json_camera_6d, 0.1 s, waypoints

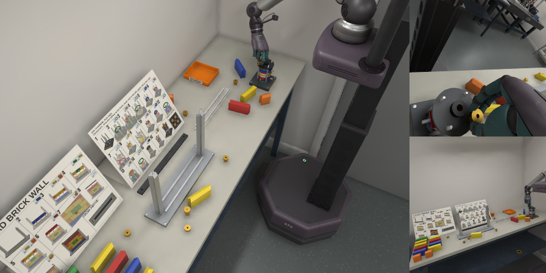R 279 -381 1786, 0 65 76, 28 73 -63, 13, tips 9 33 124, 24 58 124, 5 65 125, -10 43 55, -22 42 51. Base. Camera 1258, 0 -65 -76
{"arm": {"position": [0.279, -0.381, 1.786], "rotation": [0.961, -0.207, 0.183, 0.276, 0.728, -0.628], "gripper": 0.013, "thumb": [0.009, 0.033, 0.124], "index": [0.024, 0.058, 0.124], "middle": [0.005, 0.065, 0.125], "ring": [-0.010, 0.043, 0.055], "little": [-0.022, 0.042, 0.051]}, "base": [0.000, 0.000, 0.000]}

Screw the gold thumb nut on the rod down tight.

{"arm": {"position": [0.278, -0.380, 1.785], "rotation": [0.964, -0.198, 0.180, 0.268, 0.730, -0.628], "gripper": 0.001, "thumb": [0.015, 0.042, 0.122], "index": [0.023, 0.055, 0.123], "middle": [0.006, 0.061, 0.124], "ring": [-0.010, 0.043, 0.056], "little": [-0.021, 0.042, 0.051]}, "base": [0.000, 0.000, 0.001]}
